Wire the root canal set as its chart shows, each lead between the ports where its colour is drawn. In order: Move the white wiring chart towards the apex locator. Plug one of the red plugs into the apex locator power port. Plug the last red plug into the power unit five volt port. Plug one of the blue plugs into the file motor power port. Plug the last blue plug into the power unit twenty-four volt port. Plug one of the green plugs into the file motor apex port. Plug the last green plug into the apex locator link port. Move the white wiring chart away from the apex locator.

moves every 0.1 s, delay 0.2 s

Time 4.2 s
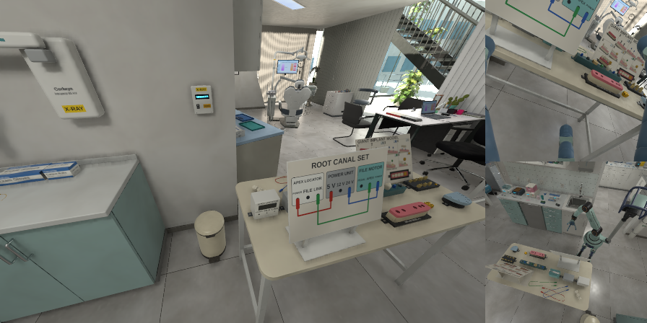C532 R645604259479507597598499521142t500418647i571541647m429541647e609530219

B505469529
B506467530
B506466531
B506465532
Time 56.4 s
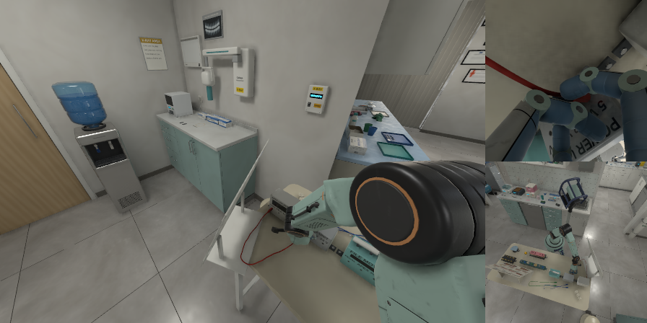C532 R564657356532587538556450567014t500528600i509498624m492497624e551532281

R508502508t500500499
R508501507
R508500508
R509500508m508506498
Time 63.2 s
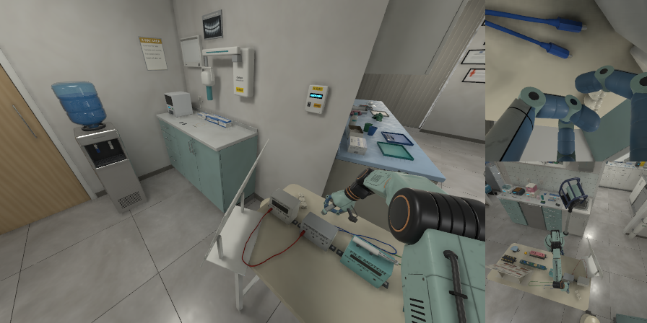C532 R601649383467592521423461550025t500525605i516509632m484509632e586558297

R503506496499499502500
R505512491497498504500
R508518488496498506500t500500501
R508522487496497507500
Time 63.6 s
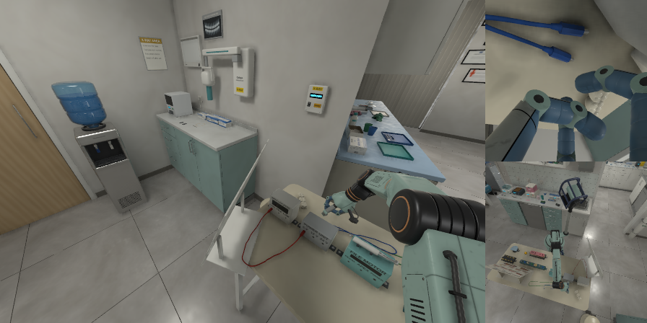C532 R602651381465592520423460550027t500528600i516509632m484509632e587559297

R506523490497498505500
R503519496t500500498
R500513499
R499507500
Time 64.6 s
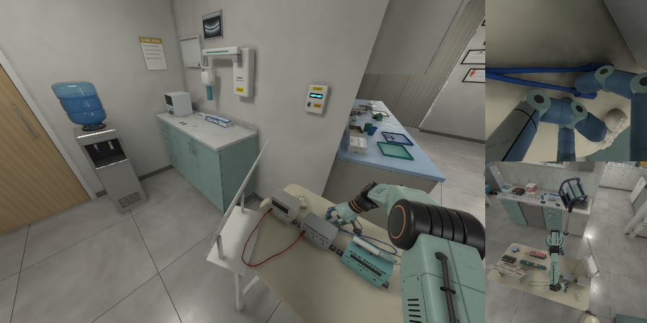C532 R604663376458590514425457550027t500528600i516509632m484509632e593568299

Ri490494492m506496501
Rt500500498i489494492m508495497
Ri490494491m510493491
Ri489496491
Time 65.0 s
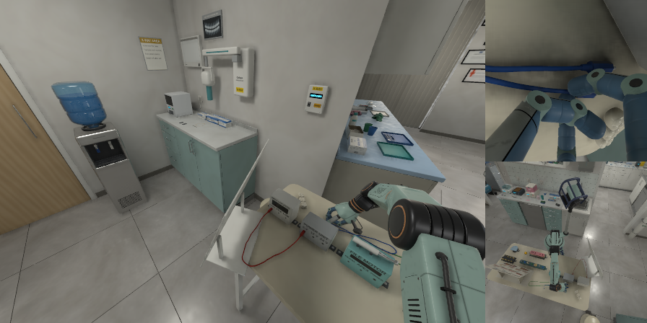C532 R604663377458590514425457549017t500528602i509504630m490507634e593568299

Ri489499491
Ri490502493m509496494
Rt500500501i490503494m508497495
hold
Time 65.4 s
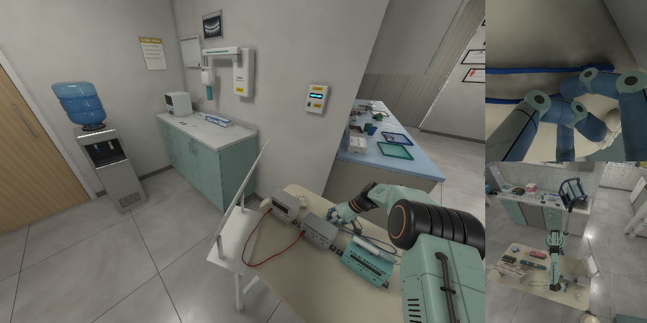C532 R604663376458590514425457550015t500528599i508499627m491504631e593568299

Rt500500502i490503495m508496495
hold
hold
R500498500t500477523i510509506m494505502
R500495500t500454531i512511507m492506502
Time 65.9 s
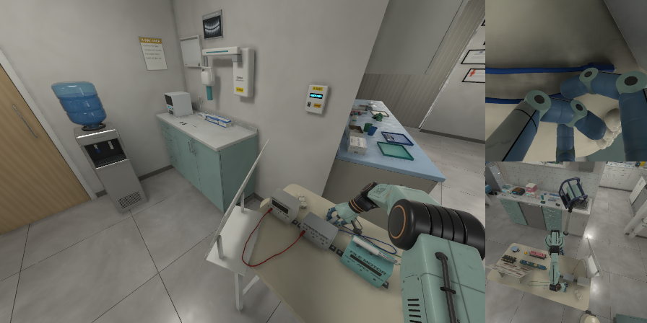C532 R604663376458590514425457550015t500528601i508499628m491504631e593568299

R500491500i512512506m492506501
R500488501501499500500t500475510i504505501m496503500
R500486508503494499500t500486505i499501499m500500499
R500484515506490498500t500492503i497499499m501499500
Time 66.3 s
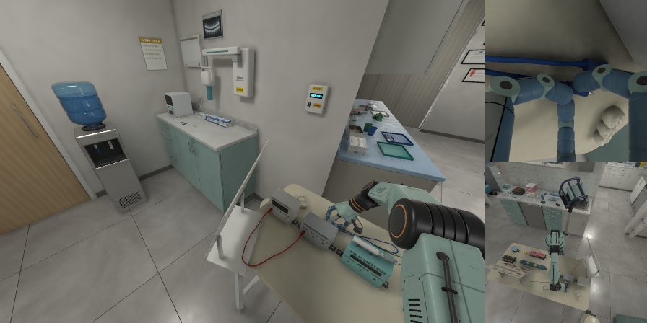C532 R604661377458590514425457550014t500492629i517509634m484509633e592567299

R499486512504493498500t500499500i498499499
R500490504t500503499
R500494500
R500498500501500500500
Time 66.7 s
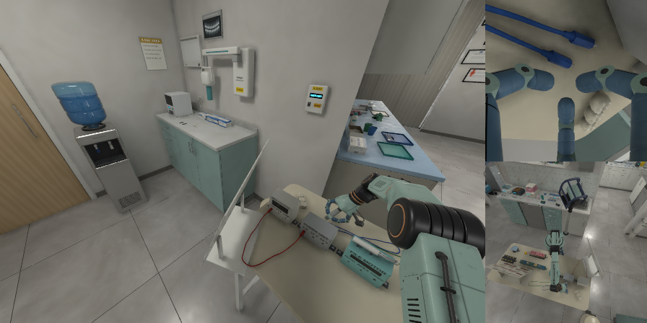C532 R604654381459590515419456539023t500479634i516510633m484509632e592567299

R500500500
hold
hold
hold
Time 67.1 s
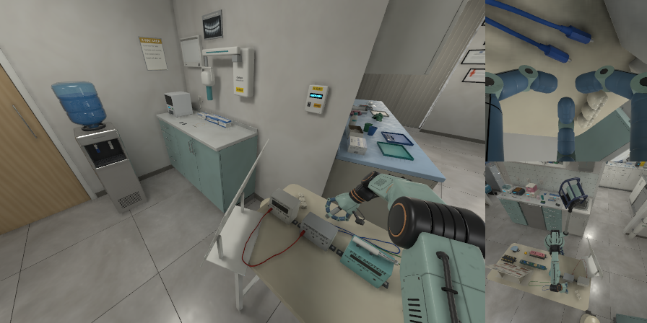C532 R604653381459590516419456539021t500482633i516510632m484509633e591566299

Rt500506506
Rt500511501
Rt500517491
Rt500517490
Rt500516489
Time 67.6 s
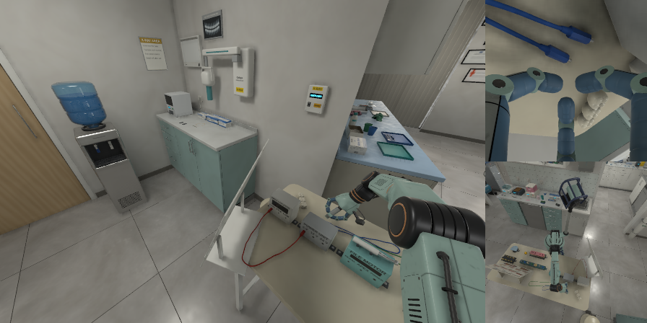C532 R604653381459590516419456539015t500490635i516510632m484509633e591566299

Rt500515488
Rt500514487
Rt500513486
Rt500511486
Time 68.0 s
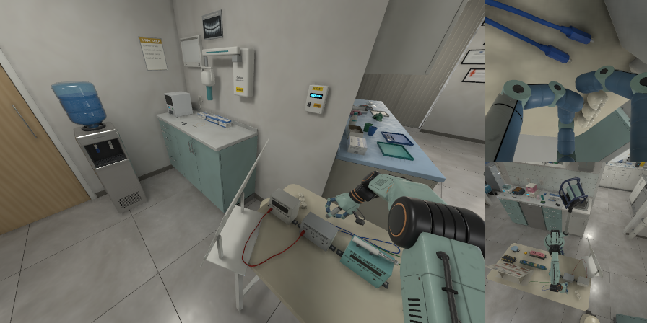C532 R604653381459590516419456539016t500511619i516510632m484509633e591566299

Rt500510487
hold
hold
R503503495499502500500t500501499
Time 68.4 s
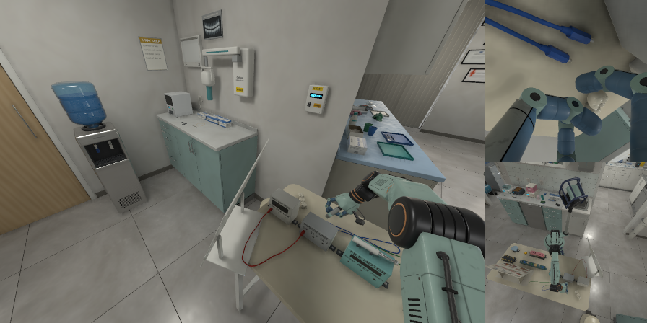C532 R604653381459590516419456539026t500526602i516510632m484509633e591566299

R506507489499505500500t500501501
R509511484500508500500
R510514482500508500500t500500502
R508516487499506500500t500500501
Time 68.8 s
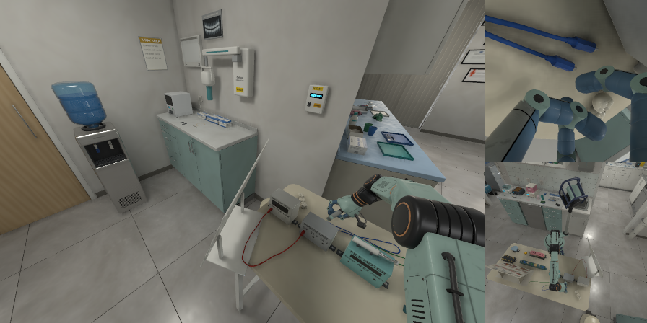C532 R606655378460590517421456543028t500528601i516510632m484509633e592564298

R504516495t500499498
R501513499
R500507500
Rt500500499
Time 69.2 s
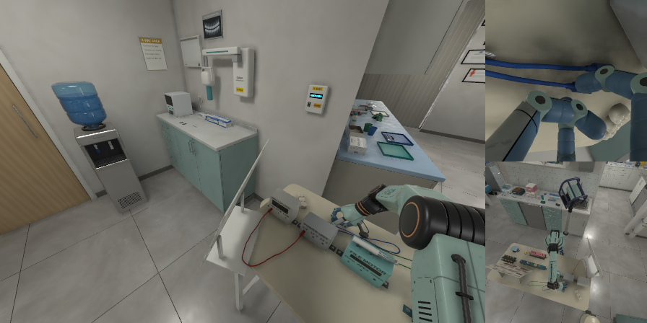C532 R609662373461590520425456549027t500528601i516510632m484509633e593563296

R499501500
Rt500500501
hold
Rt500501502i494496502m506496502
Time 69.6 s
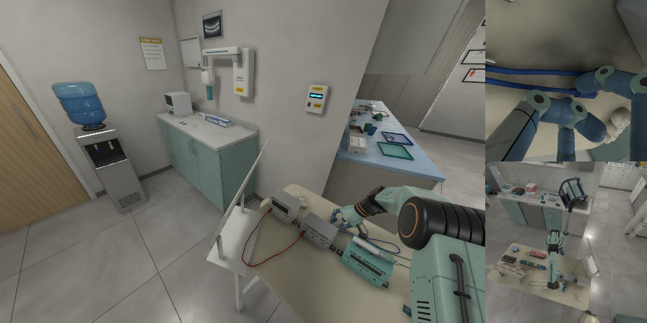C532 R608663373461590519425456549027t500528599i516509632m484509633e594564297

Rt500501502
Ri490494492m510494492
Rt500499498i489494492m509494492
Ri490494491m507496493
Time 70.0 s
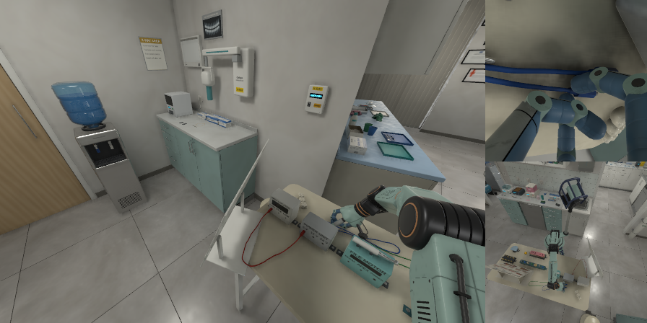C532 R609663374461590520425456549020t500528602i511506634m489507634e594564297

Ri489496491
Ri489498491
hold
hold
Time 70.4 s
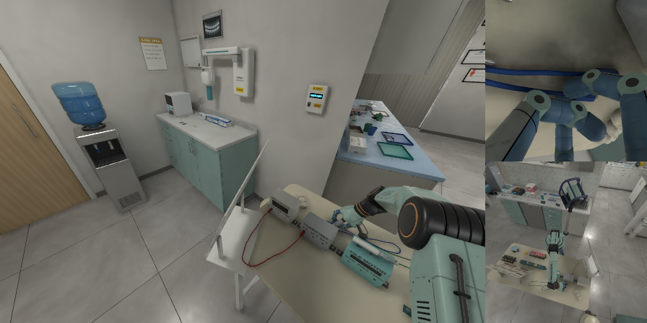C532 R608663373461590519425457549014t500527600i507502629m491502629e594564297

Rt500501501
Rt500501502
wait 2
R500490500
R500479500500501500500
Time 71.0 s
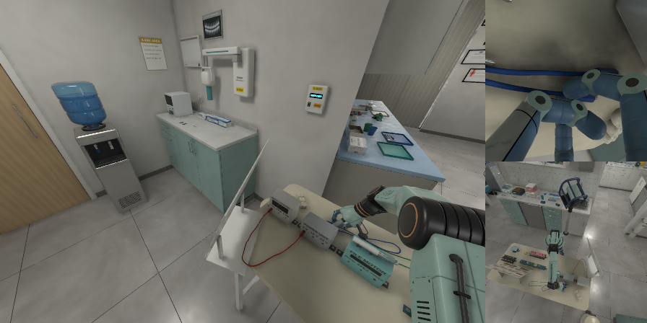C532 R608663373461590519425457549014t500528601i507502629m491502629e594564297

R500468500500503501500
R500458500501506501500
R499446500501510501500
R498437499501514501500
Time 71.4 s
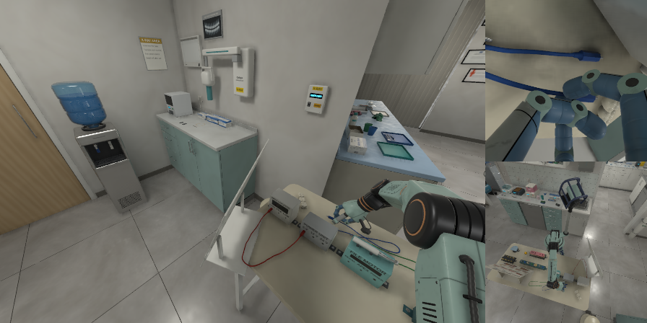C532 R608652374461590521427456551014t500528601i507502629m491502629e592559294

R498434499502518501500
R498433500502520501500
R497432501502521501500
R497433501502522501500
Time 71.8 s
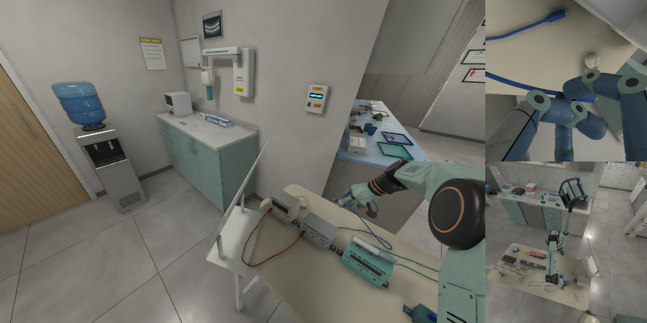C532 R608625374466588532441453566014t500528601i507502628m491502629e587544285

R497434500503522501500
R497433500503522500500
R497434501503521500500
R497433502503521500500
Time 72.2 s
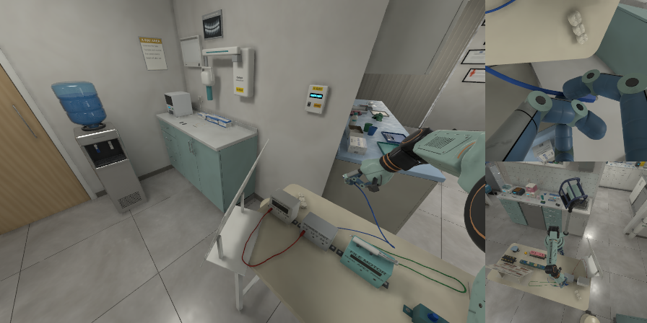C532 R607596374478586545466450579014t500528601i507502628m491502629e578530273

R497433501503522500500
R497433501503522500500
R497433501502522499500
R497435502502521499500
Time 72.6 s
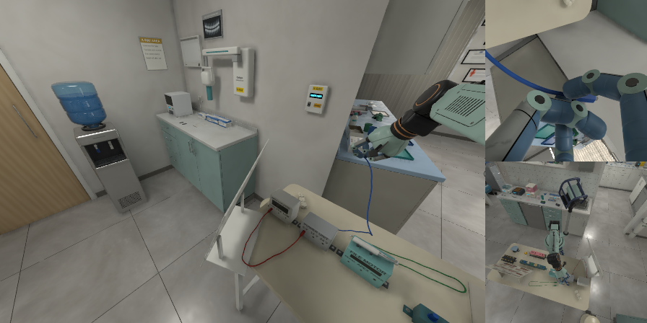C532 R606566374494584553493446584014t500528601i507502628m491502629e571523264

R498444503502519499500
R499453502502516499500
R498464502502512499500
R499475501501508499500
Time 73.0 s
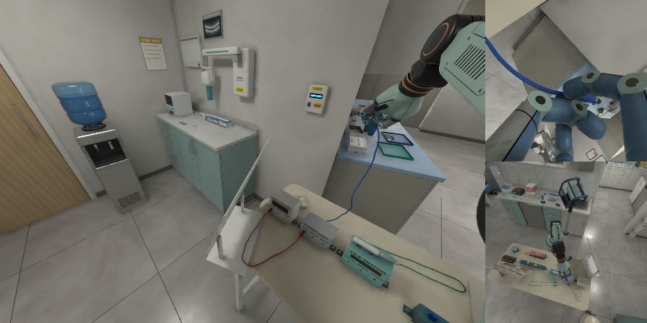C532 R605539375511583555517444581014t500528602i507502628m491502629e569523266

R500487501501504500500
hold
R500500500500500500500
hold
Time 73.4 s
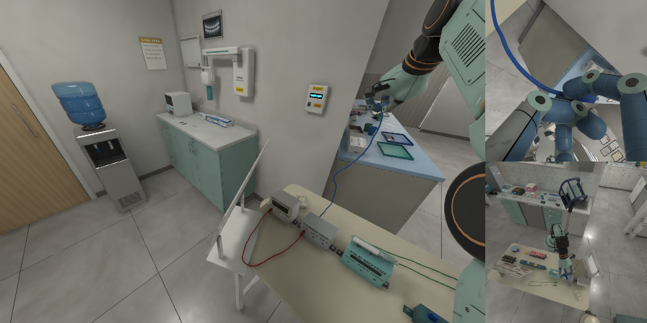C532 R605530375517582555525442578014t500528601i507502628m491502629e570527272

hold
hold
hold
hold
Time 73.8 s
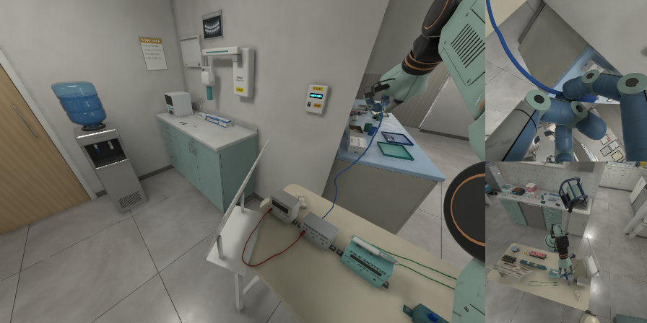C532 R605530375517582555525442578014t500528601i507502628m491502629e570527272

R498490496504500499500
R495478492508500497500
R492464488512500496500
R490455486515500495500
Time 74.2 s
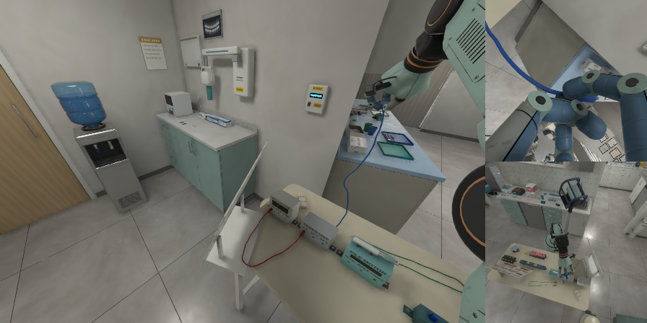C532 R604528374518579558524439576014t500528601i507502628m491502629e569526270

R488452483515499495500
R486450479514499495500
R484451476512499496500
R482452474509498497500
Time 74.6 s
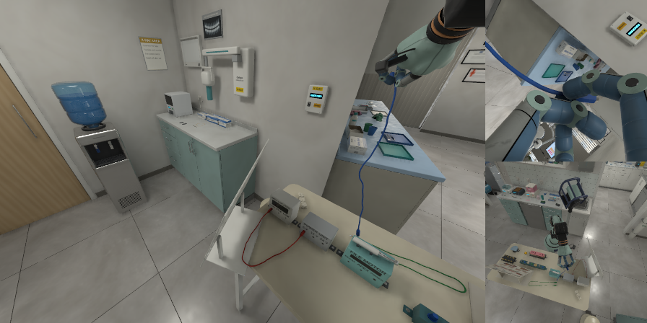C532 R600508368523564573519423561014t500528601i507501628m491502629e563518256

R483461474504497499500
R484472476500496500500
R484485476495496502500
R482495473491496503500
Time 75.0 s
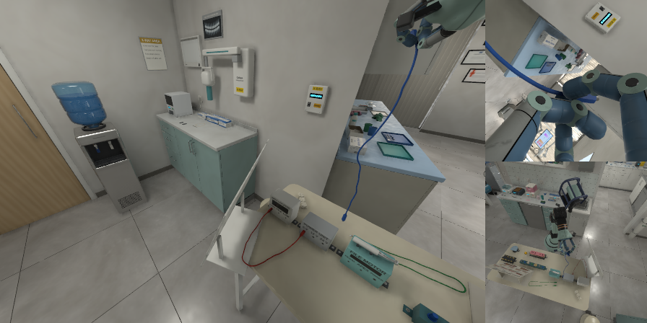C532 R593489357522555580514417553014t500528602i507501628m491502629e560515247

R483500474491497502500
R483500475492497502500
R483501474492497502500
R483501474492497502500
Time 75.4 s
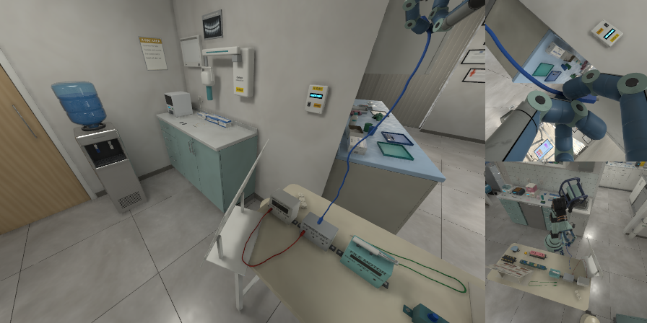C532 R585486345517564575513423562014t500528601i507502628m491502629e559515247

R483500475493498501500
R484501477493499501500
R487505480493499501500
R491510485493499502500
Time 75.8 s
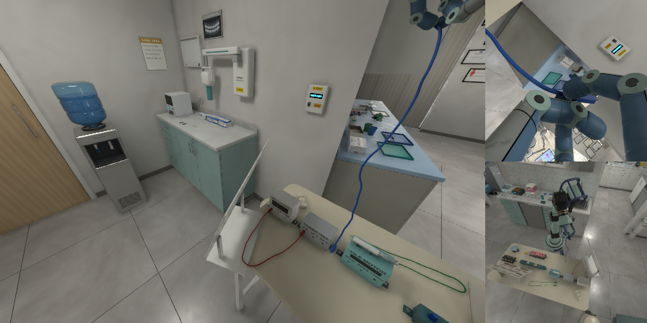C532 R577487334513572569512430570014t500528601i507502628m491502629e558514244

R493516488494500502500
R494521491494500501500
R496518494494500501500
R498512498494500501500
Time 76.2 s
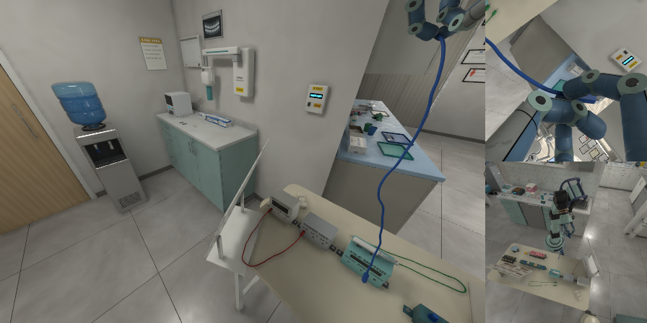C532 R573492327511578562513437577014t500528601i507502628m490502629e556513238

R500507501
hold
hold
hold
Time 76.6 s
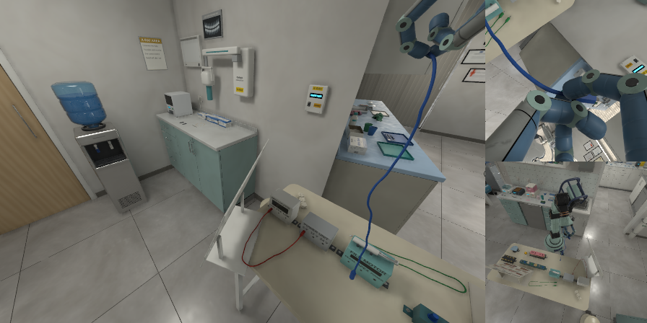C532 R573497326510582557514442581014t500528601i507502628m491502629e555512236

hold
R501509500499501500500
R501520499498502499500
R500530498498503497500
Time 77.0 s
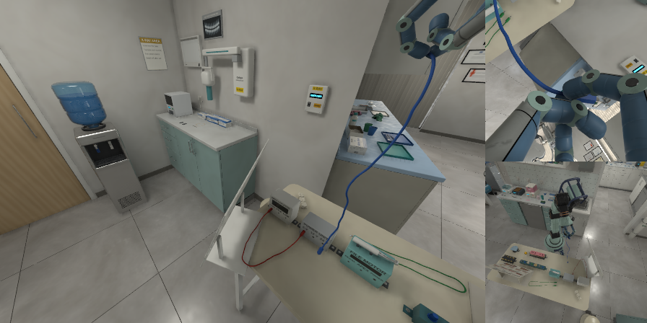C532 R573497326510582557514442581014t500528602i507502628m491502629e555512236

R500539498498504496500
R501549498497505496500
R502556497496507495500
R502560497496507495500
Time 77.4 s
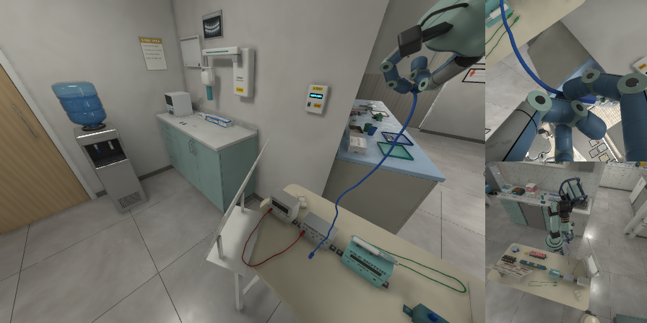C532 R573512326517583553516444582014t500528601i507502628m491502629e554511225

R502560496496507495500
R503560494496507495500
R504559493495507496500
R506559491495508496500
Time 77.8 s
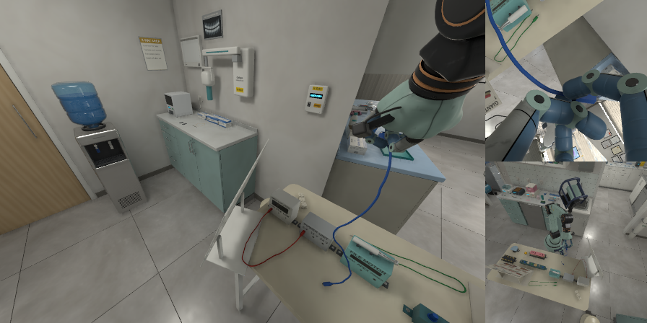C532 R575539325529584546521448583014t500528601i507502628m491502629e555512214

R507559489495508495500
R508558487494508495500
R510557485494509496500
R511556483494509496500
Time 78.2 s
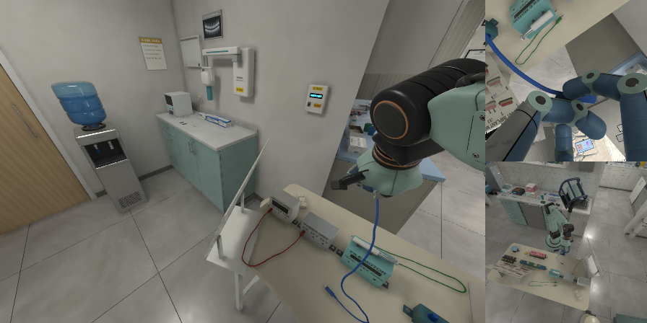C532 R578565320539585536527452584014t500528601i507502628m491502629e556512211

R511555481494509496500
R512556480494509496500
R513555481494509496500
R513555481493509496500
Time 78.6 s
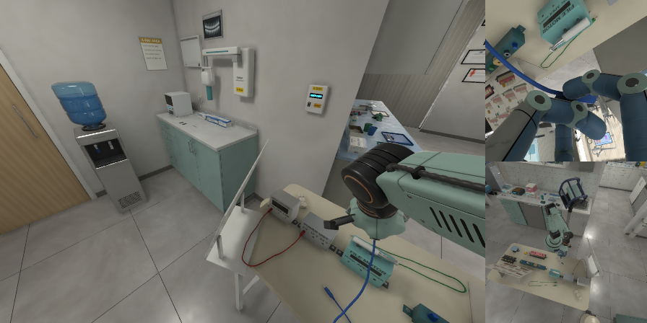C532 R583590312549585522536458583014t500528601i507502628m490502629e556512215

R512555481493509497500
R513556483494509497500
R513556486495508497500
R513557490495507498500
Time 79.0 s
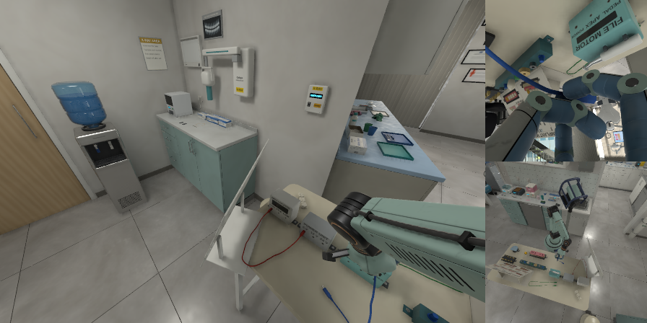C532 R589614304555583506545463581014t500528602i507502628m490502629e556511227

R513557493496506498500
R513555498497505499500
R512551503498503500500
R510542506
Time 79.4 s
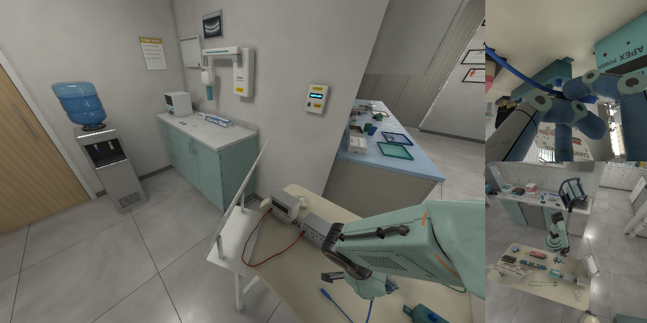C532 R595639300559581494552467579014t500528601i507502628m490502629e556516250

R507532506
R505520505
R503512503
R501505502
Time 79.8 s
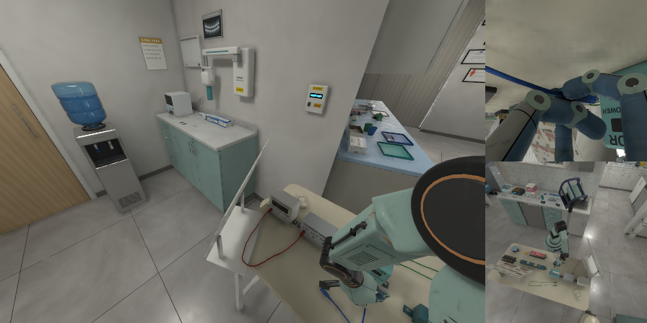C532 R600656302559581492554469578014t500528601i507502628m490502629e559525271

hold
R500500500
hold
hold
R502499501
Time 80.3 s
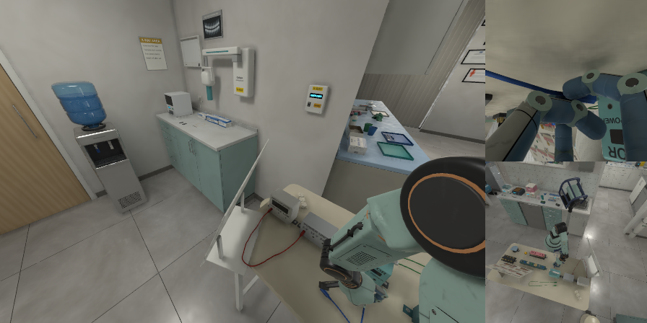C532 R600658303559581493554468578014t500528601i507502628m490502629e560527274

R504498502500501500500
R504498503
R504498503499501500500
R505499503
R505499503500501501500
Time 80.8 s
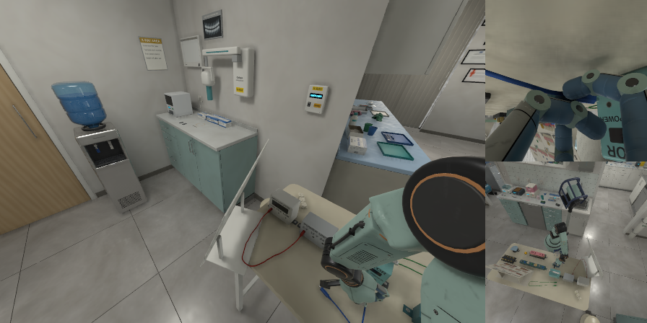C532 R601658303559581492554468578014t500528601i507502628m490502629e560527274

R504498503500501501500
R504498503
R504499503500501500500
R504499503
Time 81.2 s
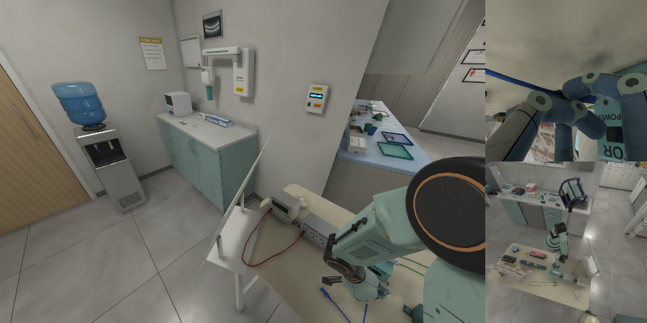C532 R603657305558581491556469577014t500528602i507502628m490502629e561527274

R504499503
R504500504
R504500504
R504500503500500499500
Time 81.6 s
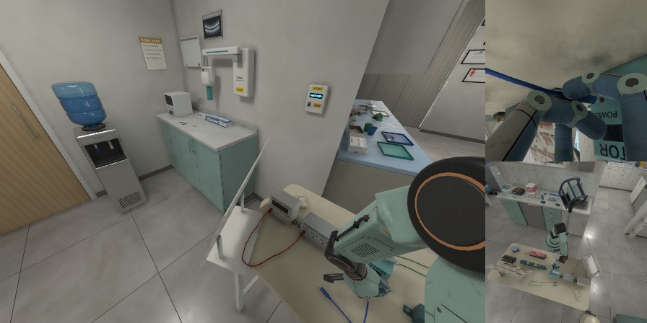C532 R605657306557581490557469577014t500528601i507502628m490502629e562527274

R504500503502498497500
R504500504504496495500
R504500504505496495500
R504501505504497496500
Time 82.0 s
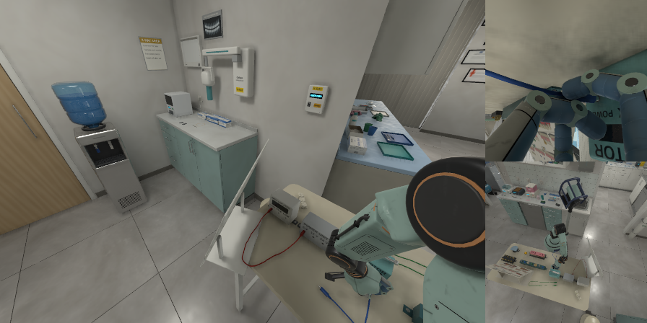C532 R607657307559580491555468577014t500528602i507500628m490501628e562528275

R505501505504497497500
R505501506503497497500t500499498
R506500507502498498500t500499499
R506500507502498499500i491504495m507504499
